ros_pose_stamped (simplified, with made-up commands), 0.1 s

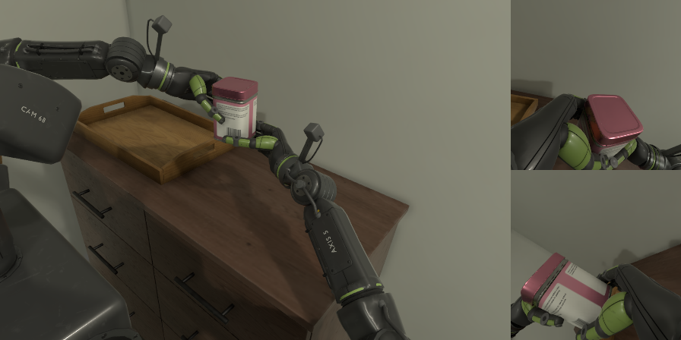R 509 91 1010, -33 94 8, 94 33 -2, 87, tips 15 -2 126, 21 98 126, 4 102 126, -12 101 121, -27 99 105. L 499 107 1058, 18 -82 -55, -97 -23 2, 67, tips 8 -9 124, 21 -91 126, 4 -91 126, -12 -91 121, -28 -103 103. Camera 4 -365 1338, 66 53 -53, 65 -76 5
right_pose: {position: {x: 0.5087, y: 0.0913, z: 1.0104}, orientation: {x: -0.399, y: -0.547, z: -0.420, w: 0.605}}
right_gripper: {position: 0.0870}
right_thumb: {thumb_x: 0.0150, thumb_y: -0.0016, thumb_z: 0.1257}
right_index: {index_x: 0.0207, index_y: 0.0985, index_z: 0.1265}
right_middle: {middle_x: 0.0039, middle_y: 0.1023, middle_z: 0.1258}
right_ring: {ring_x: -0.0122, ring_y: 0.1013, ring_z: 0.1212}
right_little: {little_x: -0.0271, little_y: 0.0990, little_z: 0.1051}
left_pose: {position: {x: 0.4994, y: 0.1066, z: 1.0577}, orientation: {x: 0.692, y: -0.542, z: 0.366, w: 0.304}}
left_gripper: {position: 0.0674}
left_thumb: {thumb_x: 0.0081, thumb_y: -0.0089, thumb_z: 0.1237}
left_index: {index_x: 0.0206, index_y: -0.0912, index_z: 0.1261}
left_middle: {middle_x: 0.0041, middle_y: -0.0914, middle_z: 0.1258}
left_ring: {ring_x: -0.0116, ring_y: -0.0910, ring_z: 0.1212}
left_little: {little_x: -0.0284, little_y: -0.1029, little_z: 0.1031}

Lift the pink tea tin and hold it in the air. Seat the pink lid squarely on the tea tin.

right_pose: {position: {x: 0.5066, y: 0.0962, z: 1.0102}, orientation: {x: -0.399, y: -0.546, z: -0.421, w: 0.604}}
right_gripper: {position: 0.0925}
right_thumb: {thumb_x: 0.0151, thumb_y: -0.0070, thumb_z: 0.1245}
right_index: {index_x: 0.0207, index_y: 0.1012, index_z: 0.1255}
right_middle: {middle_x: 0.0039, middle_y: 0.1010, middle_z: 0.1251}
right_ring: {ring_x: -0.0121, ring_y: 0.1011, ring_z: 0.1213}
right_little: {little_x: -0.0276, little_y: 0.1011, little_z: 0.1039}
left_pose: {position: {x: 0.4990, y: 0.1063, z: 1.0582}, orientation: {x: 0.692, y: -0.543, z: 0.366, w: 0.304}}
left_gripper: {position: 0.0524}
left_thumb: {thumb_x: 0.0126, thumb_y: -0.0477, thumb_z: 0.1150}
left_index: {index_x: 0.0201, index_y: -0.0735, index_z: 0.1260}
left_middle: {middle_x: 0.0046, middle_y: -0.0738, middle_z: 0.1236}
left_ring: {ring_x: -0.0112, ring_y: -0.0857, ring_z: 0.1214}
left_little: {little_x: -0.0281, little_y: -0.1039, little_z: 0.1026}
